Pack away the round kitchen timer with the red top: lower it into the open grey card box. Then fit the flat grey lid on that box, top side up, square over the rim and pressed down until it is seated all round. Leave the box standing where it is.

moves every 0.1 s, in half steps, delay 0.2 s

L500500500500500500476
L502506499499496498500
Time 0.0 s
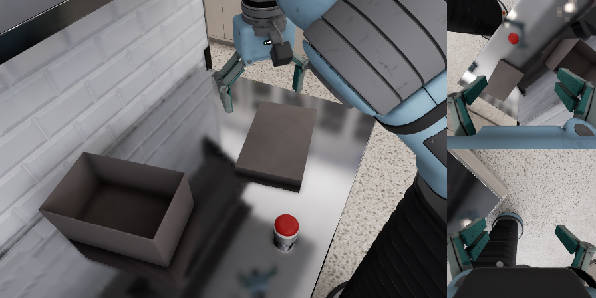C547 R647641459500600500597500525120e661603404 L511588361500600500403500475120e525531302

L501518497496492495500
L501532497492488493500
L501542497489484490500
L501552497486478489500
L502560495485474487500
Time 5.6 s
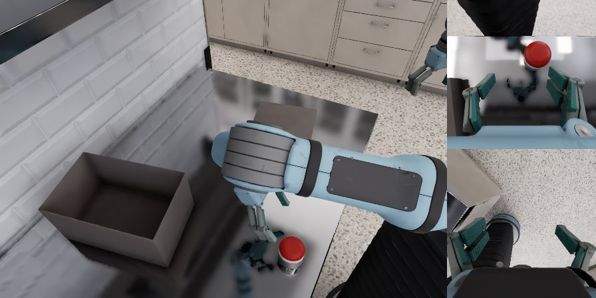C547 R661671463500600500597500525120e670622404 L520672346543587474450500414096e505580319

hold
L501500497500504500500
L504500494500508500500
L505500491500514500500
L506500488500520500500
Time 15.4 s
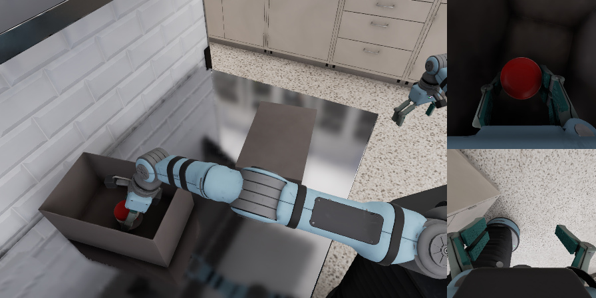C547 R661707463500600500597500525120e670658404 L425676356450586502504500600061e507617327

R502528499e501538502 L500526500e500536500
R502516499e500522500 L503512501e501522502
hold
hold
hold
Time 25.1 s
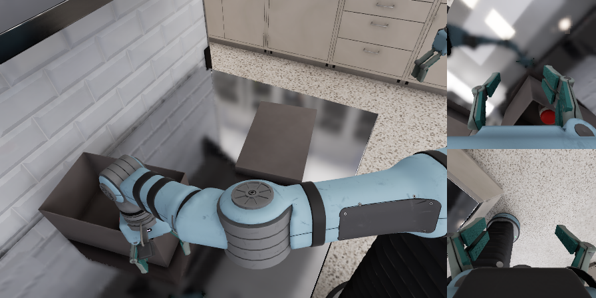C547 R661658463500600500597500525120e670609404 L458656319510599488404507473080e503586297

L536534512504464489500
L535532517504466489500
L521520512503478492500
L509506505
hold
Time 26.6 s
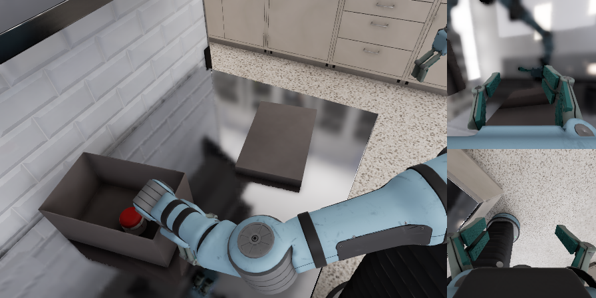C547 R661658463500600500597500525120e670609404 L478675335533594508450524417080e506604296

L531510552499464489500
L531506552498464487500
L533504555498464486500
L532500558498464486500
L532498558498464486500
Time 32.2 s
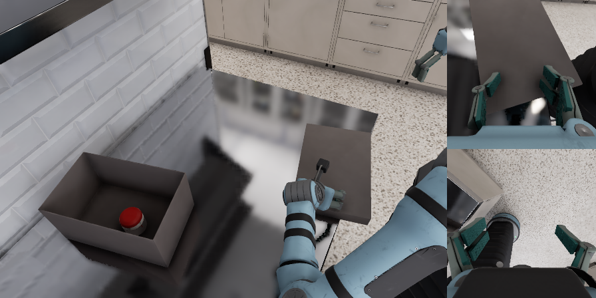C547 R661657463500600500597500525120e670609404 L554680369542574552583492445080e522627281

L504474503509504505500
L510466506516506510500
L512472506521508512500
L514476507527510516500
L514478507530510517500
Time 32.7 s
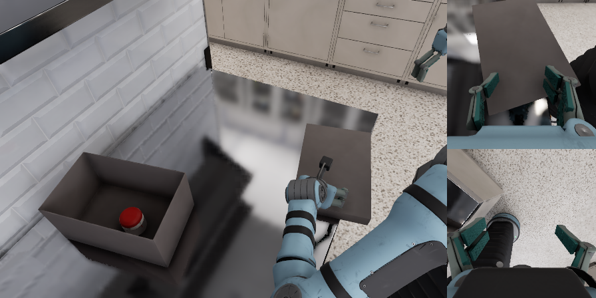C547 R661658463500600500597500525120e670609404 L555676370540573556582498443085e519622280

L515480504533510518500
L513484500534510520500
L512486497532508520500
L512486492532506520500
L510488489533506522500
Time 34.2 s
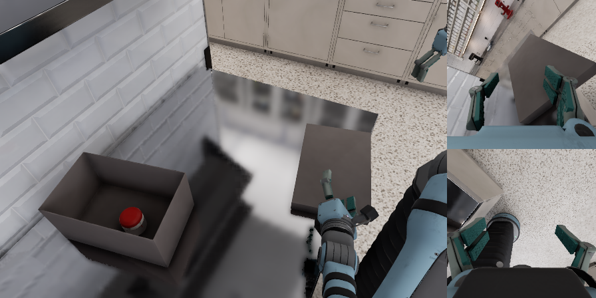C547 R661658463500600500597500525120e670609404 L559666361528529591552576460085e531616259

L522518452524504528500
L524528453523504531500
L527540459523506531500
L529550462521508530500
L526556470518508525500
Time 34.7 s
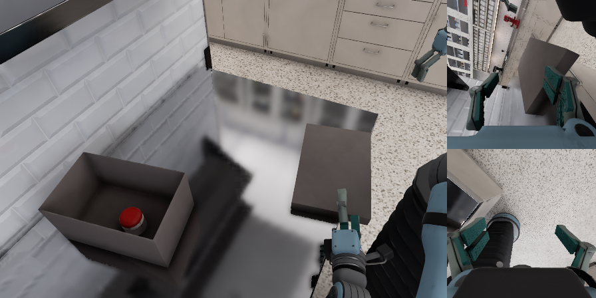C547 R661657463500600500597500525120e670609404 L562669349525513596529593480085e547619250

L522560476516508524500
L519558484512508521500
L515552491509506515500
L513542500507506510500
L513530509503504507500
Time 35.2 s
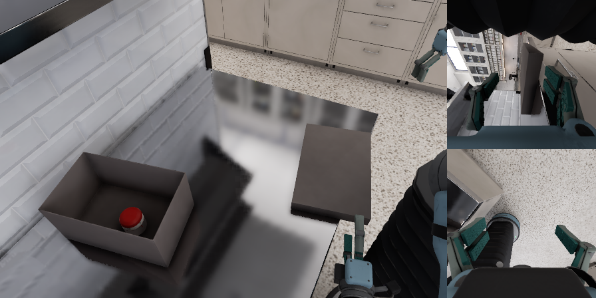C547 R661658463500600500597500525120e670609404 L569682341528502596506600496085e562631253

L510516511
L504506505499502503500
hold
hold
L503500512
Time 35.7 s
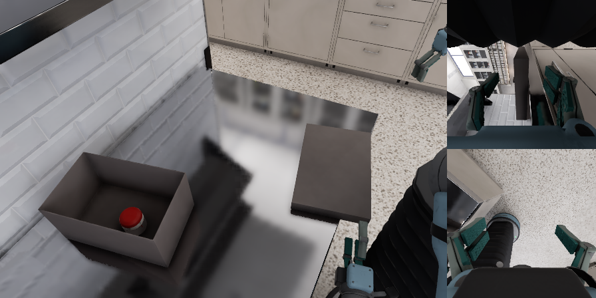C547 R661658463500600500597500525120e670609404 L572689342530499595500600500085e566638258

L507500525
L508500532
L509500529498500501500
L507500523
L505500515
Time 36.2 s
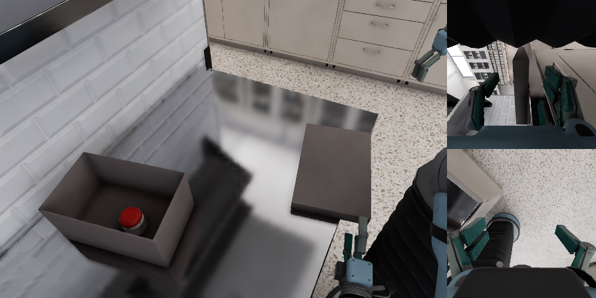C547 R661657463500600500597500525120e670609404 L573689346531500595500600500085e567639260

L502500508
L501500502
hold
hold
L500500500499500498460
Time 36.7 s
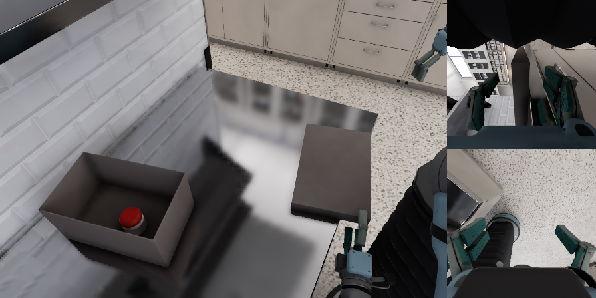C547 R661658463500600500597500525120e670609404 L574689349531500595500600500085e568640261

L500500500499500498460
L500500500500500500460
L500500500501500502461
hold
hold
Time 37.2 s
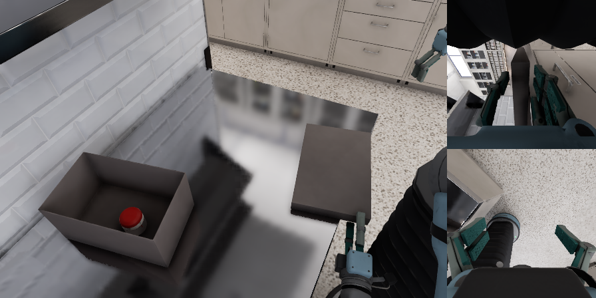C547 R661658463500600500597500525120e670609404 L574689349531500595500600500037e568640261

L499498498
L501492497499500498492
L502482499
L500472500
L500466500
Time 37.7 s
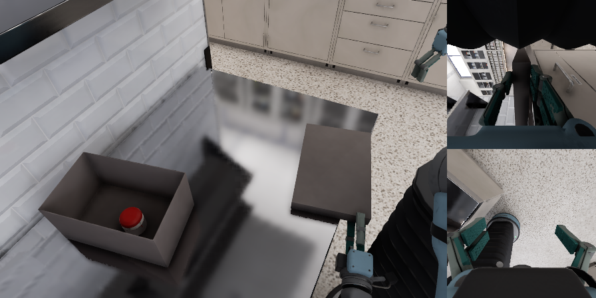C547 R661658463500600500597500525120e670609404 L574688349531501595500600499033e568640260

L501464497
L502470499
L500476500
L500484500
hold
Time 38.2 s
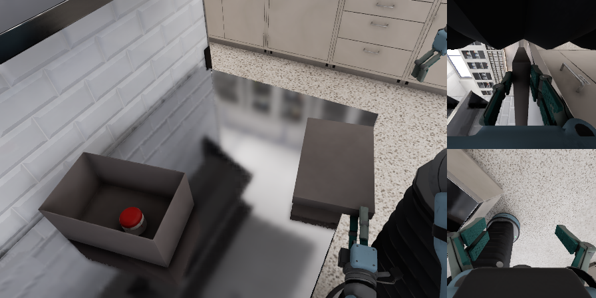C547 R661658463500600500597500525120e670609404 L574680349531501595500600499033e566635256

L500498500502498499500
hold
hold
L489492501503498501500
L477484502503494501500
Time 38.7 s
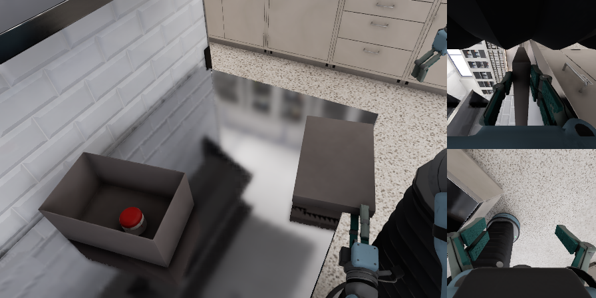C547 R661658463500600500597500525120e670609404 L574679349530501595501600499033e566634255

L466476503503490501500
L458470504504486498500
L450466506504484498500
L444464509504484498500
L441460510504482500500
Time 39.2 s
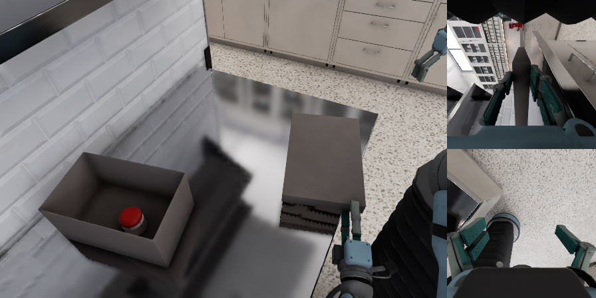C547 R661658463500600500597500525120e670609404 L566674350522501597501600499033e561631253

L440458513504480500500
L441460515503480501500
L442462514502482499500
L445462515504482500500
L447464514504482500500
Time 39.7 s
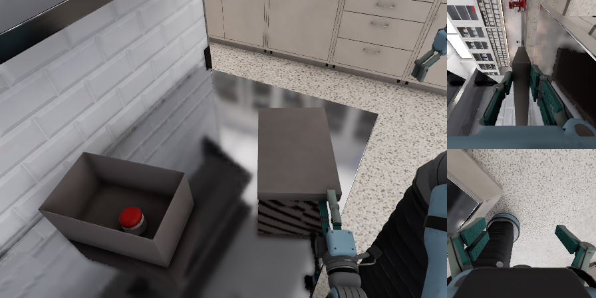C547 R661658463500600500597500525120e670609404 L551664353507501600501600499033e549623252

L450466515504482500500
L450466515504480500500
L447464518504480500500
L446462521503480501500
L444462522504478503500
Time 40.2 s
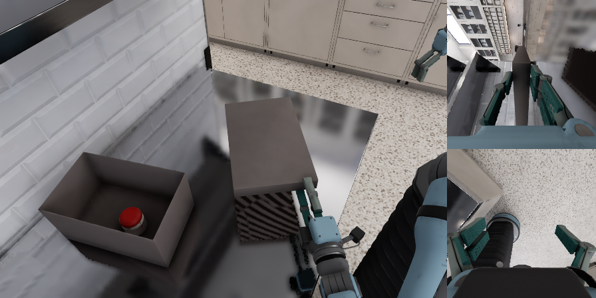C547 R661658463500600500597500525120e670609404 L537656357490500600502600500033e537616254

L442460523504476503500
L439460526505474502500
L436460528504470503500
L432464525504468503500
L432470521503468501500
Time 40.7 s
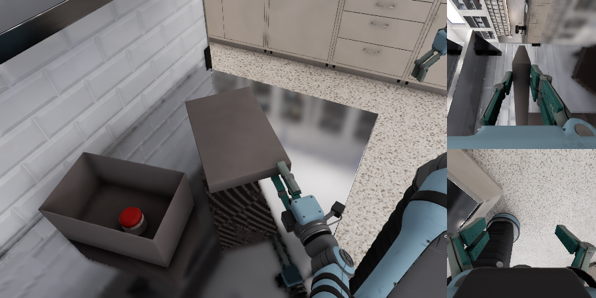C547 R661658463500600500597500525120e670609404 L522647363470500595502600501033e525610262

L430476515503468501500
L430482511503468501500
L428484507501466502500
L429488505501466502500
L428490503502466504500
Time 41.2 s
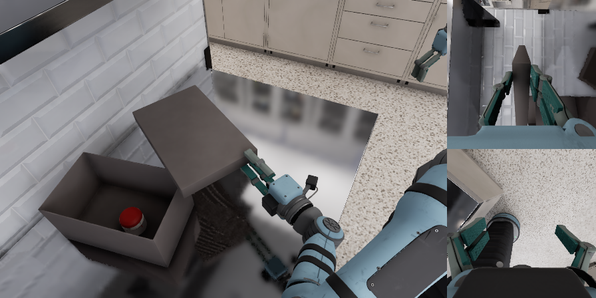C547 R661658463500600500597500525120e670609404 L506641367446500584502600501033e518610271

L429490500504468503500
L429490496501468502500
L431492495501468502500
L433492494501468502500
L439492493502470499500
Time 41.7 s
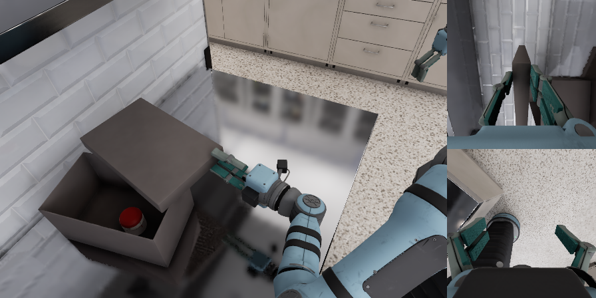C547 R661658463500600500597500525120e670609404 L486639368422501563502600501033e519618276

L447492492502474499500
L454492491504476498500
L461494492504478498500
L466494494503482496500
L473496495503486496500
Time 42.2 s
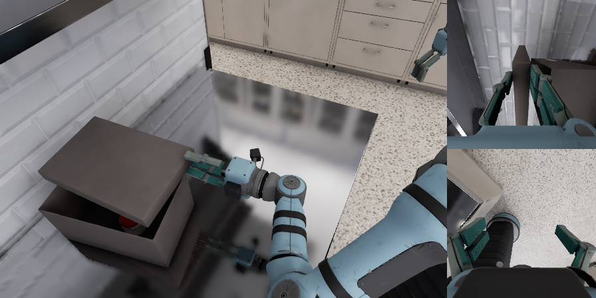C547 R661658463500600500597500525120e670609404 L473638366410502544504600503033e519624283

L480496496504488498500
L485498496502490499500
L488496497502494499500
hold
L499498498501498502500
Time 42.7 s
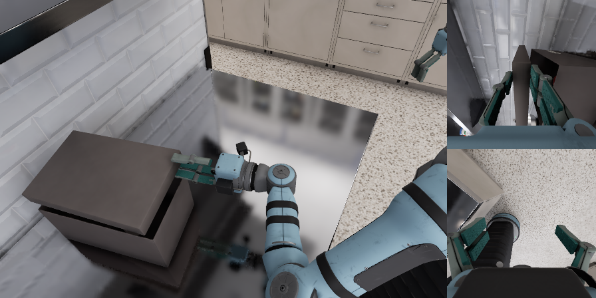C547 R661658463500600500597500525120e670609404 L465637365405505531508600506033e520628288

L502500499499498503500
hold
L500498500
hold
L500502500499500503500
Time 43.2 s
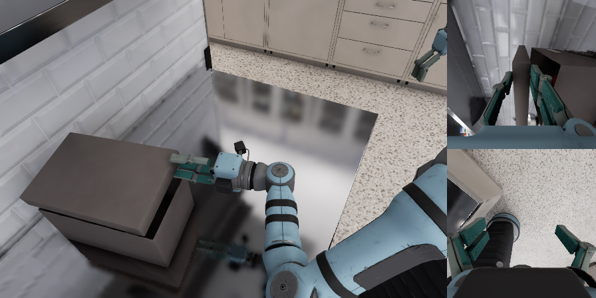C547 R661658463500600500597500525120e670609404 L465637365405505529507600507033e520628288

L502508499
L502510499
L502510499
L500510500498498501500
L500510500
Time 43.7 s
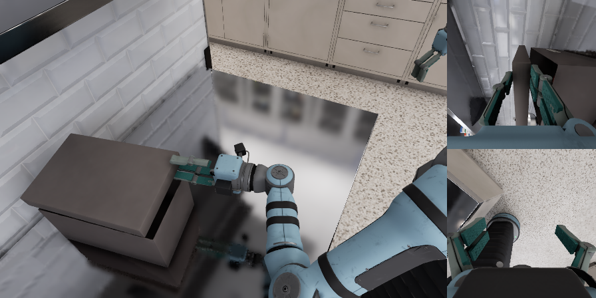C547 R661658463500600500597500525120e670609404 L465639365405505529507600506033e521630288

L501510502
L503510501
L502510499
L500510500
L500510500
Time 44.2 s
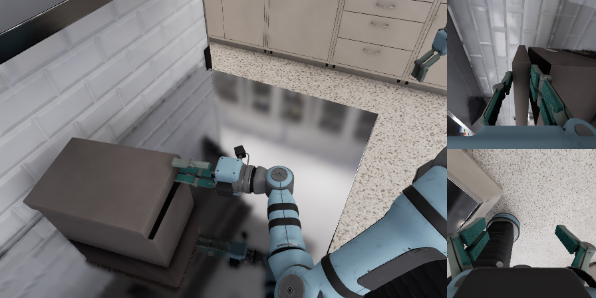C547 R661658463500600500597500525120e670609404 L465642366404505529507600506033e523633289

L502510499
L502510499
L502510499
L502508499
L503506501
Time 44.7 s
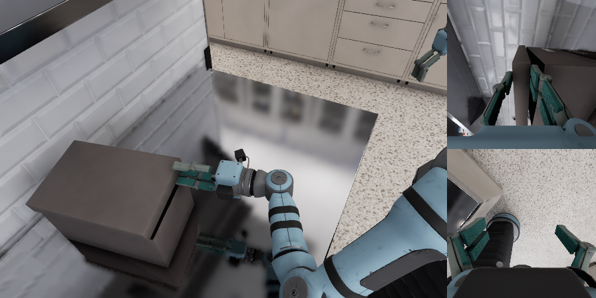C547 R661658463500600500597500525120e670609404 L465645366404505529507600505033e526635289

L506504504
L511502504
L511500504
L512498506
L509502505
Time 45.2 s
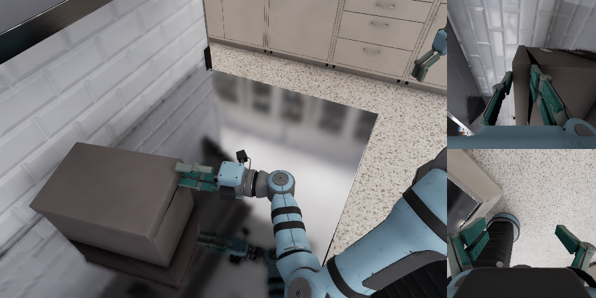C547 R661658463500600500597500525120e670609404 L466647366404505528507600505033e528638291

L509506505499504503500
L505508502
L504510503499502503500
L503510501
L503510501498500501500
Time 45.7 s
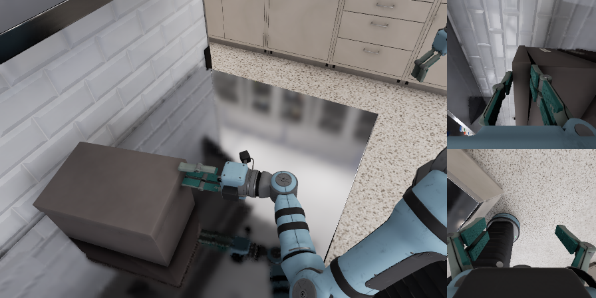C547 R661657463500600500597500525120e670609404 L468648367404504528506600505033e530640291

L500498500498502501500
L500496500
hold
hold
hold
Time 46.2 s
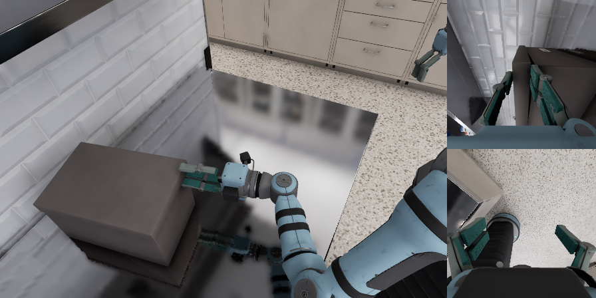C547 R661658463500600500597500525120e670609404 L468649367404504528505600504033e531641291

hold
L501500502
L503502501
L503504501499500503500
L502508499
L500498500500502500500
L500498500
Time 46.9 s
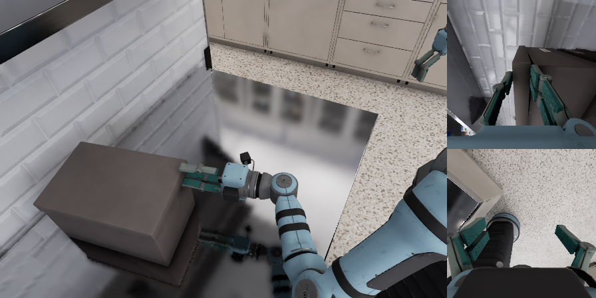C547 R661657463500600500597500525120e670609404 L468649367404503529504600504033e532641291

L501498502498500501500
hold
L500500500
hold
hold
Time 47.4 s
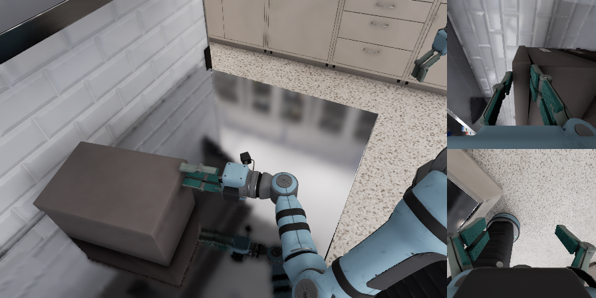C547 R661657463500600500597500525120e670609404 L468649367404503529504600504033e532641291

L502498499
L503496496
L505496496
hold
L505498496
L504500498499500503500
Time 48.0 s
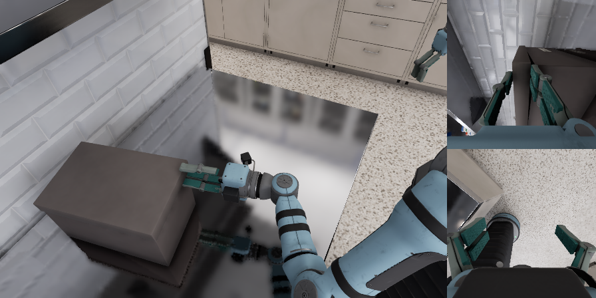C547 R661658463500600500597500525120e670609404 L468648367404503529504600504033e531641291

L504502498
L502504499
L502506499
L502508499
L502512499498500501500
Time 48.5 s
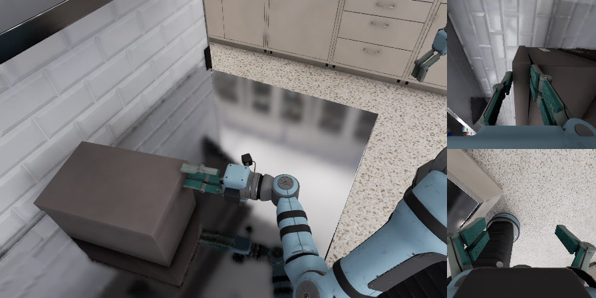C547 R661658463500600500597500525120e670609404 L469649367404502529503600503033e532641290

L500500500
hold
hold
L502496499502500504500
hold
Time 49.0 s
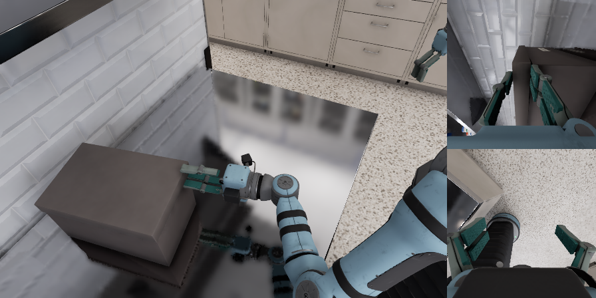C547 R661658463500600500597500525120e670609404 L468649367404503529504600503033e532641291

hold
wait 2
L501498497502500499500
hold
L501498497502500499500
L499498498504500498500
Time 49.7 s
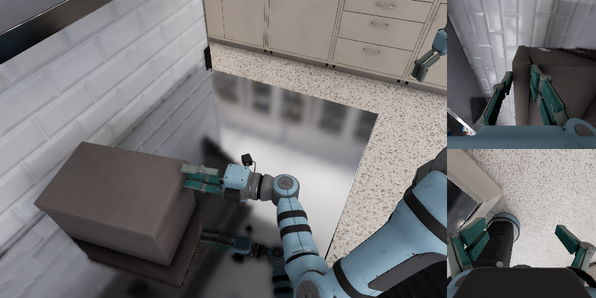C547 R661658463500600500597500525120e670609404 L469649367404503529504600504033e532641291

L500496500505500496500
L500496500504500498500
L502498499504500498500
hold
hold
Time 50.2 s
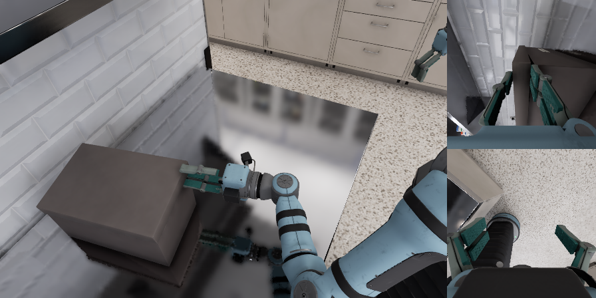C547 R661658463500600500597500525120e670609404 L468649366404505529507600507033e531640290

L500498500500500500510
L500498500500500500504
L502496499
hold
hold
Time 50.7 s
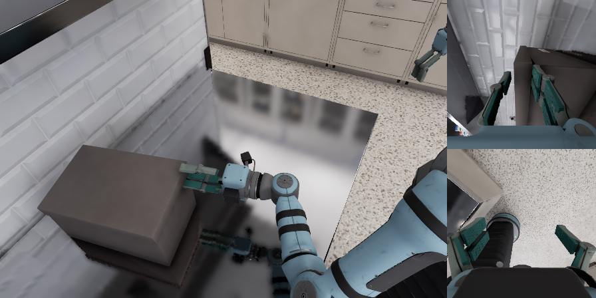C547 R661658463500600500597500525120e670609404 L468649366404505529507599508040e530640290

L502500499
L505500497
hold
L502502499
L501504502
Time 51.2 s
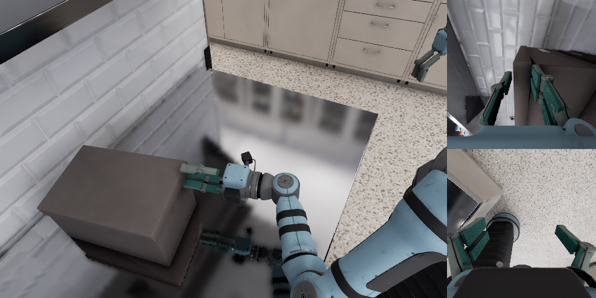C547 R661658463500600500597500525120e670609404 L469649366404505529508599508037e531640290

L501506502
L500506500498500501500
L502508499
L502510499499502503500
L500512500499502503500
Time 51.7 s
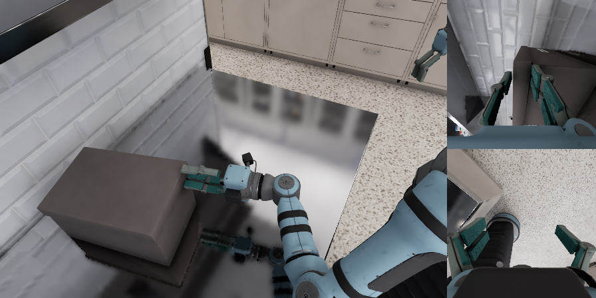C547 R661658463500600500597500525120e670609404 L469650366404505529507599507037e532641290

L500512500497500504500
L502510499
L502510499497500504500
L503510501
L501510502497500504500
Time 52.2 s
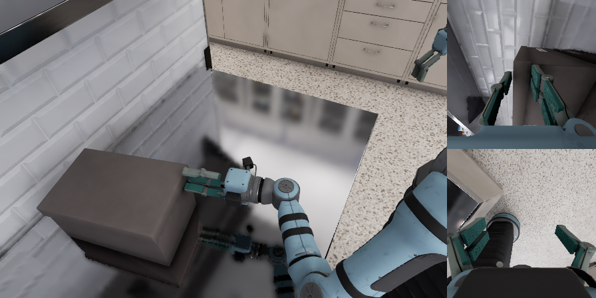C547 R661658463500600500597500525120e670609404 L469652366404503529505600505037e534643291

L500510500
L500510500497500504500
L500510500
L502510499497500504500
L502512499
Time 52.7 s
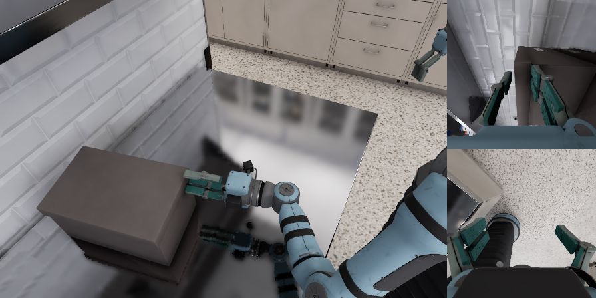C547 R661658463500600500597500525120e670609404 L469656366404501529502600503037e537645292

L500510500498500501500
L500510500498500501500
hold
L502504499
hold
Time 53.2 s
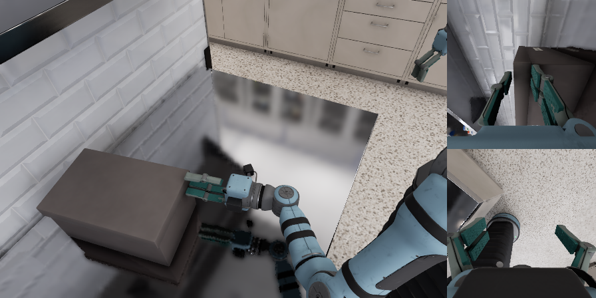C547 R661658463500600500597500525120e670609404 L469658366404500529500600501037e539646292

L500500500
L500500500500500500513
hold
hold
hold
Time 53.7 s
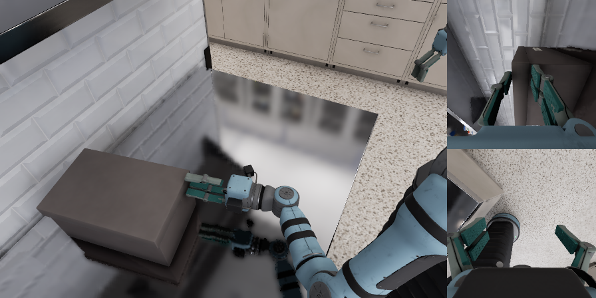C547 R661658463500600500597500525120e670609404 L469659366404500529500600501037e539647293

hold
L509498496
L519498493
L525498493
L525500493
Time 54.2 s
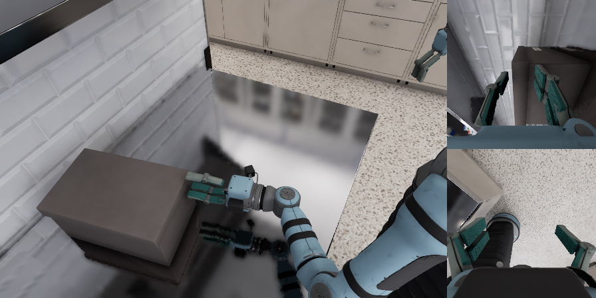C547 R661658463500600500597500525120e670609404 L470659366404500529500600501050e539647292

L515500495
L505500497
hold
hold
L497488499498496496460
L494472501498490492460
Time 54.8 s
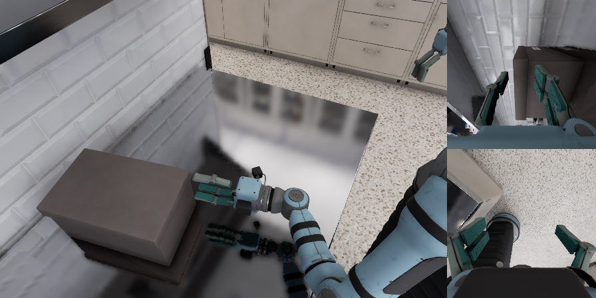C547 R661658463500600500597500525120e670609404 L475659365404500529500600501050e542648290

L489458501497482488460
L482454500493478486465
L467452500493474481500
L448452502494470478500
L425462500496468478500
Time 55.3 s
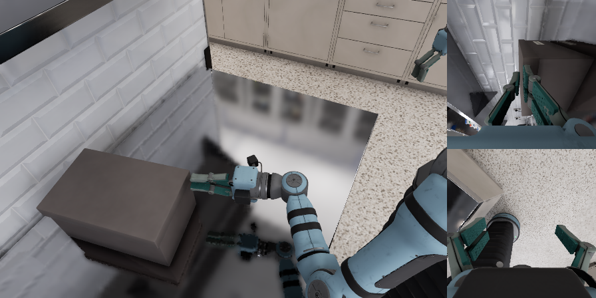C547 R661657463500600500597500525120e670609404 L473653365402506521507600499006e537646294

L403470497497470479500
L394484495499472483500
L389496495502476486500
L395506497504482489500
L406510498505486491500
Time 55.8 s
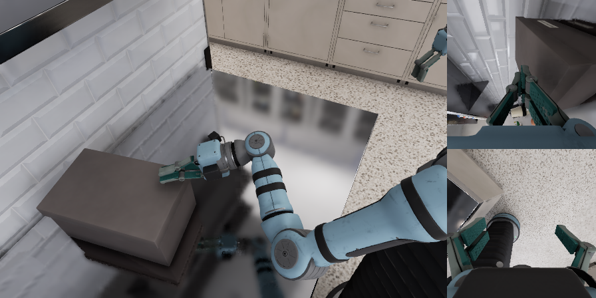C547 R661658463500600500597500525120e670609404 L452643364404526493526597500000e523637311

L421508497504490494500
L433508498504492494500
L451508499503494496500
L467510500
L480516500502500499500
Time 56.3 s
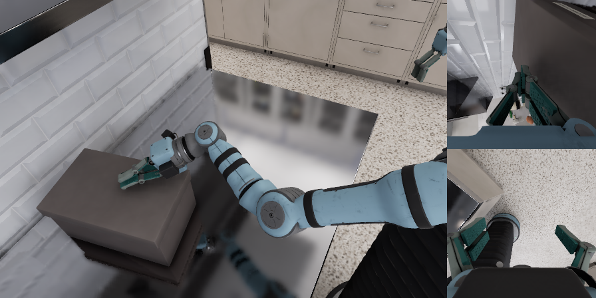C547 R661658463500600500597500525120e670609404 L428645363408534480533594506000e519628328

L488522499
L496526500
L500524500
hold
L500512500501500497500
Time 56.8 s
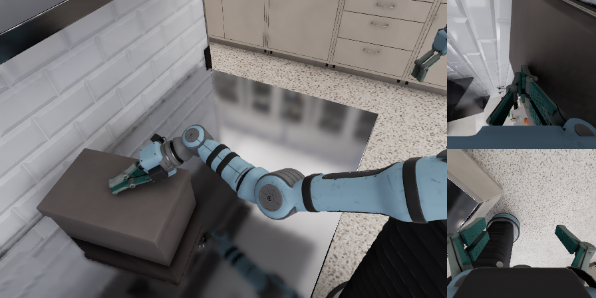C547 R661658463500600500597500525120e670609404 L423650363409535479534594508000e519624334

hold
hold
L510488502501500497540
L522466505501500497540
L530442508499500498540
